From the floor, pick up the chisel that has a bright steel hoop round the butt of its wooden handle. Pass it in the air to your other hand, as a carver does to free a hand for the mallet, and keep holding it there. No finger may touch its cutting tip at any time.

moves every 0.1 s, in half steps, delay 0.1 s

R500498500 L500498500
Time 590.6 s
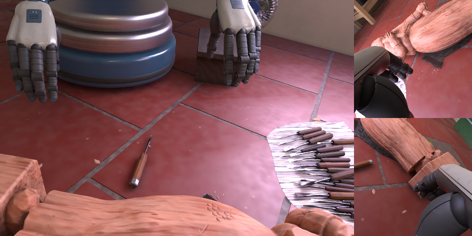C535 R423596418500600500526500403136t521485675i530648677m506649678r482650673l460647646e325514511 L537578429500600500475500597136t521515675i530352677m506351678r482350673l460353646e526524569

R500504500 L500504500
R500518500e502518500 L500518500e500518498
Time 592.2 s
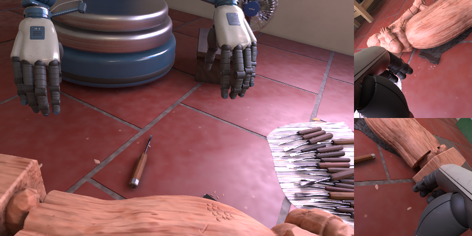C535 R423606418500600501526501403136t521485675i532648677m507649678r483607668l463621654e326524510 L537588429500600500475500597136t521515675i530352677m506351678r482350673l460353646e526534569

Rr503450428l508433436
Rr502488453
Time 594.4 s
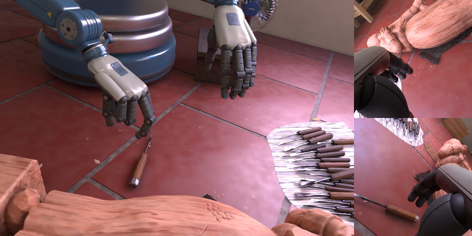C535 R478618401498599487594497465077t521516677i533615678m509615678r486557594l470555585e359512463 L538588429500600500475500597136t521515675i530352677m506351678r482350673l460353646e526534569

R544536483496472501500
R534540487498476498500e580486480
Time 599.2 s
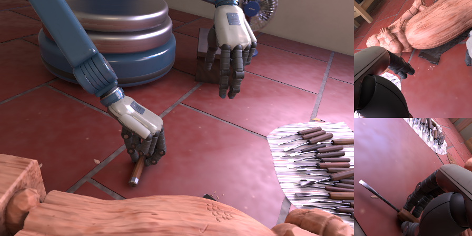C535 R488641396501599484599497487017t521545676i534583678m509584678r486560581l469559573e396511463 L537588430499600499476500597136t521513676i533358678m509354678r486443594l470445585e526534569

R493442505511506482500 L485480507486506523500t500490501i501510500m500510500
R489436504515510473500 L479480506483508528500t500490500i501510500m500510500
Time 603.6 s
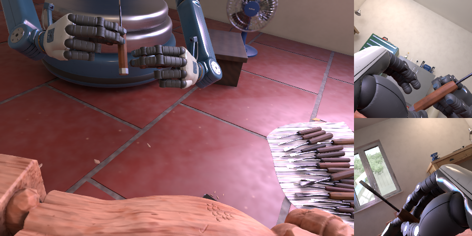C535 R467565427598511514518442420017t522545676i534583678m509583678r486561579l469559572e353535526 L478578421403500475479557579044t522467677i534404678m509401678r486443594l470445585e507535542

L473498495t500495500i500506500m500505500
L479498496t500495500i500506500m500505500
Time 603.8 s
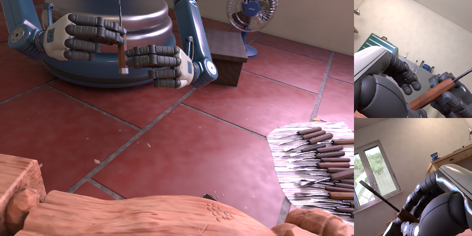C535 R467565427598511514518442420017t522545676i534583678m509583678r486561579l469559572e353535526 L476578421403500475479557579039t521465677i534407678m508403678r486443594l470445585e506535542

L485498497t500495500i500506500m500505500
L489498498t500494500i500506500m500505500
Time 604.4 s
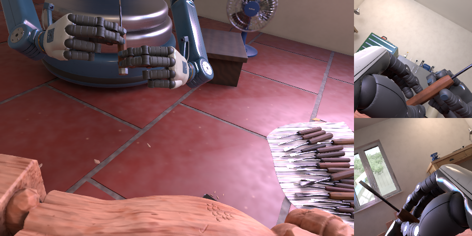C535 R467565427598511514518442420017t522545676i534583678m509583678r486561579l469559572e353535526 L473578420403500474479557579022t521457677i534416679m508413678r486443594l470445585e504535541

Lm501505500
Lm501505500
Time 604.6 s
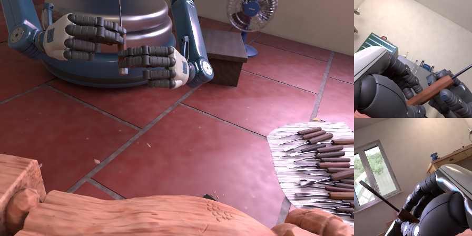C535 R467565427598511514518442420017t522545676i534583678m509583678r486561579l469559572e353535526 L473578420403500474479557579021t521458677i534415679m508415678r486443594l470445585e504535541

Lt500494498i499505498m500501499r500500499
Lt500488497i499507498m499502498r500499496l501499498
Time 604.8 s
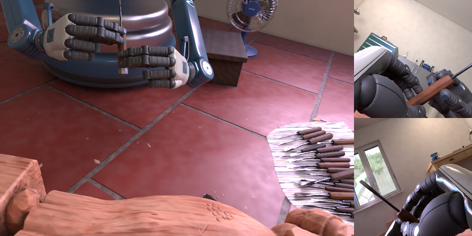C535 R467565427598511514518442420017t522545676i534583678m509583677r486561579l469559572e353535526 L473578420403500474479557579020t522458677i534416679m509417679r486443594l470445585e504535541

Lt501484496i499508498m499504497r500500496l501499496
Li499508498r500500496
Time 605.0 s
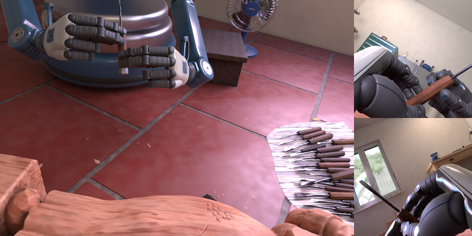C535 R467565427598511514518442420017t522545676i534583678m509583678r486561579l469559572e353535526 L473578420403500474479557579019t521457677i534417679m509416678r486442592l470444583e504535541

Lr500500496l501499496
Lm500505498r500500496l501499497
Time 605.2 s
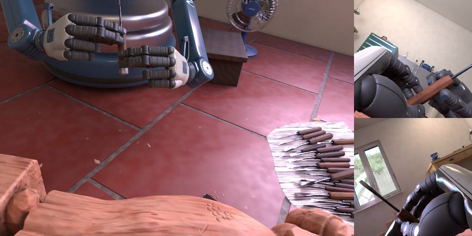C535 R467565427598511514517442420017t522545676i534583678m509583678r486561579l469559572e353535526 L473578420403500474479557579018t521456677i534417679m509416678r486443590l470444581e504535541

Lr500500496l501499497
Lr499499496l500500497
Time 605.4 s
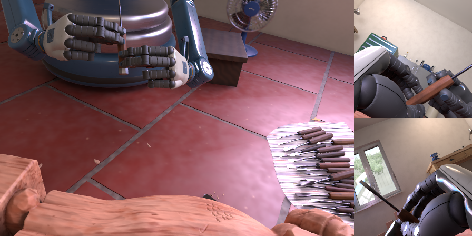C535 R467565427598511514517442420017t522545676i534583678m509583678r486561579l469559572e353535526 L473578420403500474479557579018t521456677i534417679m509416678r486443586l470443578e504535541

hold
Lr500499496l500499497
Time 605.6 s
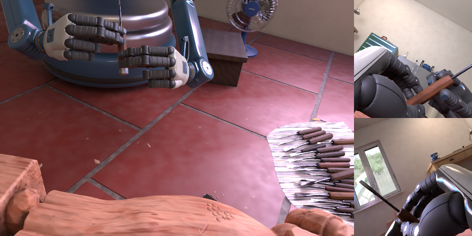C535 R467565427598511514517442420017t522545676i534583678m509583678r486561579l469559572e353535526 L473578420403500474479557579018t521456677i534417679m509416678r486442585l470443577e504535541

hold
R500498500t502523493i497487495m499489495 Lr500499497l500499497
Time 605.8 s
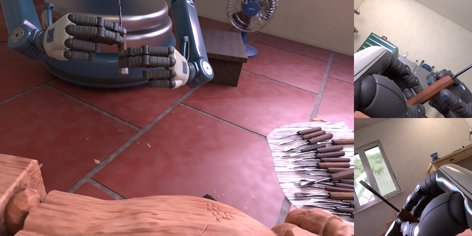C535 R467565427598511514517442420017t522545676i534583678m509583678r486561579l469559572e353535526 L473578420403500474479557579018t521456677i534417679m509416678r486442582l470442574e504535541

Rt501509498i499495498m500496498 L498498500
R498498500t500499500i500501500m500501500 Lr499498498l500499498
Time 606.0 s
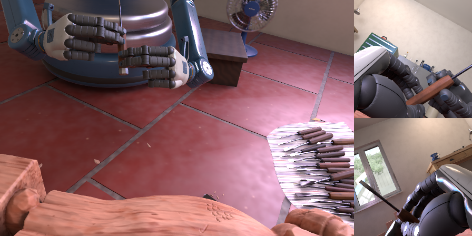C535 R467565427598511514517442420017t522545677i534583678m509583678r486561579l469559572e353535526 L473578420403500474479557579018t521456677i534417679m509416678r486441581l469441573e504535541

R496498501 L496498501
Ri500501500m500501500
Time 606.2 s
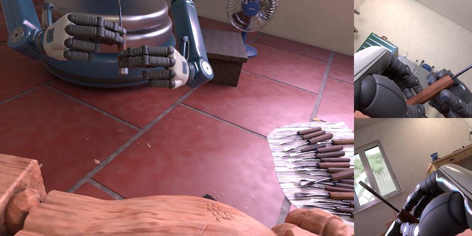C535 R467565427598511514518442420020t521543677i534584678m509584678r486561579l469559572e353535526 L473578420403500474479557579018t521456677i534417679m509416678r486440580l469441572e504535541

R498498500t500500499i500501500m500501500 L496498501
R496498499t500499500i500503500m500503500 Le506500501
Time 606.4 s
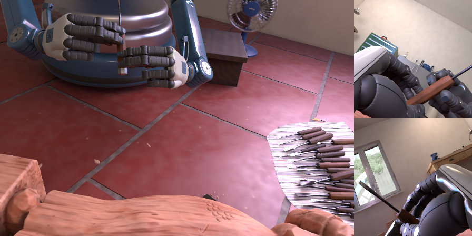C535 R466565427598511514518442420021t521542677i534585678m509585678r486561579l469559572e352535526 L473578420403500474479557579018t521456677i534417679m509416678r486440580l469441572e504535541

R485498497t500495500i500508500m500508500r500499502l500499502e502500500
R472498493t500491500i500511500m500511500r501495505l501496504e505500505
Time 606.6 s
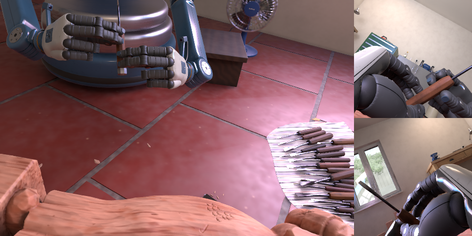C535 R466565427598511514518442420024t521541677i534587678m509587678r486561579l469559572e352535526 L472578420403500474479557579018t521456677i534417679m509416678r486440580l469441572e504535541

R451500489t500488500i500512500m500512500r500499507l501497507e493498503 L498496500
R432500485t500489500i500511500m500511500r500499505l501499505
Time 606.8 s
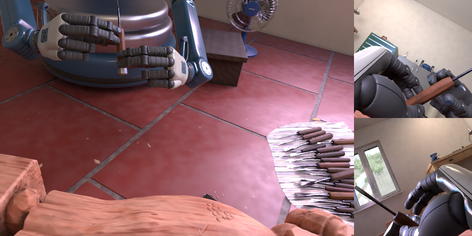C535 R462565426598511514517442420038t521535677i534594678m509594678r486558583l469556575e352535527 L472578420403500474479557579018t521456677i534417679m509416678r486440580l469441572e505535541

R413500480t500491500i500511500m500511500r499502506l501500503
R406500479t500494500i500508500m500508500l501500502
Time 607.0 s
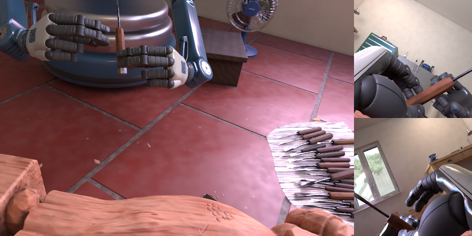C535 R455566424598511513517442420052t521528677i534601678m509601678r486559587l469556579e350535527 L472578420403500474479557579018t520456677i534417679m509416678r486440580l469441572e505535541

R419500481t500497500m500505500r500500503l501500502 Lt503486496m499506497r500499499
R440500487r500500502l500500502e491498496
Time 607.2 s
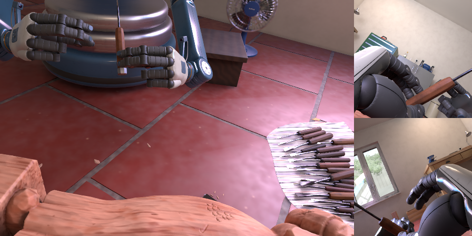C535 R443566421598511513517442420062t521524677i534607678m509608678r486560590l470556581e344533526 L472578420403500474479557579018t521456677i534417679m509416678r486440579l469441572e505535541

R470498494r500499502l500500503e506502499
R489498498t500501500r500499502e508502498
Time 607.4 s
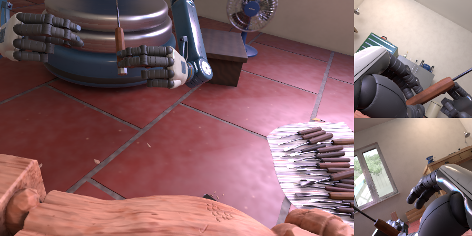C535 R439566420598511513517442420063t521524677i534608678m509608678r486559591l469555582e344533527 L472578420403500474479557579018t521456677i534417679m508416677r486439579l469440572e505535541

R500498500l501500502
Rr500499501
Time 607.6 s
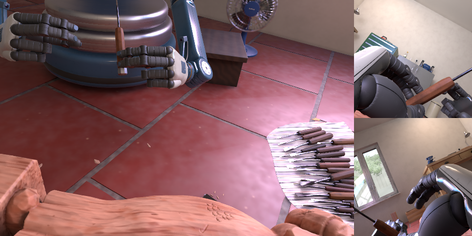C535 R439566420598511514517442420062t521525677i534608678m509608678r486558592l470555584e344533527 L472578420403500474479557579018t521456677i534417679m508416677r486439579l469440572e505535541

Rr500499501
Rr500499501
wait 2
Lt504486497i498508497
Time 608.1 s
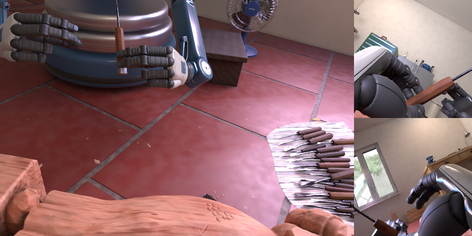C535 R439566420598511514517442420062t521525677i534608678m509608678r486557593l470555584e344533527 L472578420403500474479557579018t521456677i534417679m508416677r486439579l469440572e505535541

hold
hold
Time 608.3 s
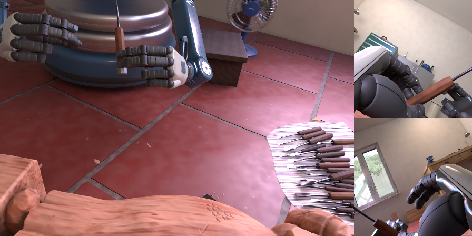C535 R439566420598511514517442420062t521525677i534608678m509608678r486557593l470555584e344533527 L472578420403500474479557579018t521456677i534417679m508416677r486439579l469440572e505535541

hold
hold
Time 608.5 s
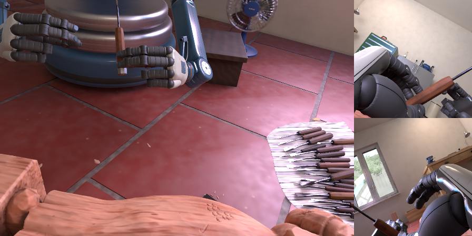C535 R439566420598511514517442420062t521525677i534608678m509608678r486557593l470555584e344533527 L472578420403500474479557579018t521456677i534417678m508417677r486439579l469440572e505535541

hold
hold
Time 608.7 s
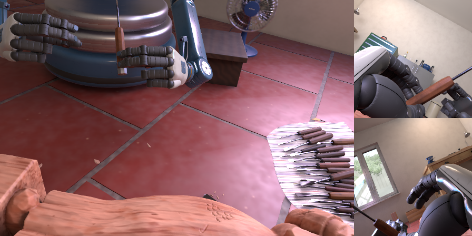C535 R439566420598511514517442420062t521525677i534608678m509608678r486557593l470555584e344533527 L472578420403500474479557579018t521456677i534417678m508417677r486439579l469440572e505535541

hold
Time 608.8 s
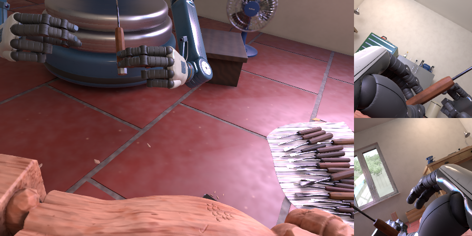C535 R439566420598511514517442420062t521525677i534608678m509608678r486557593l470555584e344533527 L472578420403500474479557579018t521456677i534417678m508417677r486439579l469440572e505535541

hold
hold
Lr501500500
Lm500505498r500499500l499500500
hold
hold
Ll501500500
Ll501500500
hold
hold
hold
hold
hold
hold
hold
hold
hold
hold
hold
hold
hold
hold
hold
hold
hold
hold
hold
hold
hold
hold
hold
hold
hold
hold
hold
hold
hold
Lt504485496m500504499r499500500l501500500
hold
hold
hold
hold
hold
hold
hold
hold
hold
hold
Lr501500500
Lr502500500l499500500
Lm499505498r501500500
hold
Lr499500500l501500500
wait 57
Lt503485496m500506497r499500500l501500500
hold
hold
hold
hold
hold
hold
hold
hold
hold
hold
hold
Lr501500500
Lr502500500
Li499507498m500505498r501500500
hold
hold
hold
Lt502486496r499500500
done
